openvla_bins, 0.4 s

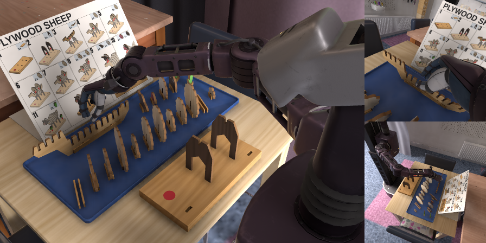R -233 -14 948, -25 89 38, -83 -40 39, 16, tips 18 28 105, 18 56 105, 4 57 105, -8 34 55, -18 33 50. Base. Camera 712, 0 -76 -65

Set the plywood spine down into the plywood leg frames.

109 140 142 115 144 139 53 128 128 128 128 128 128 128 128 128 128 128 128 128 128 128 128 128 128
